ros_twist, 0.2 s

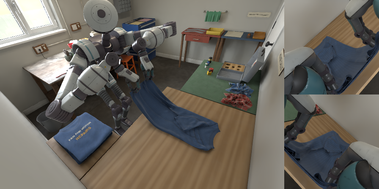R 548 -182 236, -4 -1 -100, 96 29 -4, 2, tips 22 47 152, 30 68 154, 6 70 154. L 542 -10 236, -5 1 -100, -96 27 5, 0, tips 22 -49 152, 30 -66 154, 6 -67 154. Base. Camera 1086 -712 797, -51 58 -63, 79 61 -8

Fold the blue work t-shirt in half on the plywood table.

right_twist: {linear: {x: 0.000, y: 0.000, z: 0.000}, angular: {x: 0.00, y: 0.00, z: 0.00}}
right_gripper: {position: 0.000}
right_thumb: {thumb_x: 0.000, thumb_y: 0.000, thumb_z: 0.000}
right_index: {index_x: 0.000, index_y: 0.000, index_z: 0.000}
right_middle: {middle_x: 0.000, middle_y: 0.000, middle_z: 0.000}
left_twist: {linear: {x: 0.000, y: 0.000, z: 0.000}, angular: {x: 0.00, y: 0.00, z: 0.00}}
left_gripper: {position: 0.000}
left_thumb: {thumb_x: 0.000, thumb_y: 0.000, thumb_z: 0.000}
left_index: {index_x: 0.000, index_y: 0.000, index_z: 0.000}
left_middle: {middle_x: 0.000, middle_y: 0.000, middle_z: 0.000}
cmd_vel: {linear: {x: 0.196, y: 0.000}, angular: {z: 0.01}}
